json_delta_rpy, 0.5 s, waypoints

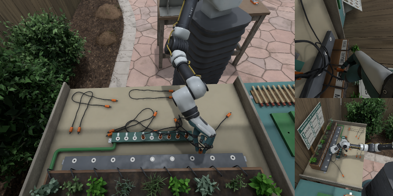R 633 -462 128, 62 -39 -68, 63 77 13, 3, tips 16 33 125, 17 58 127, 7 44 65, -10 43 57, -22 41 52. Base. Camera 729 -700 758, -54 16 -83, 34 94 -4

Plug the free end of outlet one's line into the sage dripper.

{"arm": {"position": {"x": -0.3, "y": -16.2, "z": -39.6}, "rotation": {"roll": -10.5, "pitch": -1.4, "yaw": 8.2}, "grip": 0.00, "thumb": {"thumb_x": 0.1, "thumb_y": 16.0, "thumb_z": -5.0}, "index": {"index_x": 1.3, "index_y": -16.3, "index_z": -6.4}, "middle": {"middle_x": 0.0, "middle_y": 1.0, "middle_z": -2.0}, "ring": {"ring_x": 0.0, "ring_y": 0.0, "ring_z": -1.0}, "little": {"little_x": 0.0, "little_y": 0.0, "little_z": -1.0}}, "base": {"forward": 0.0, "left": -0.1, "turn_left": 0.0}}
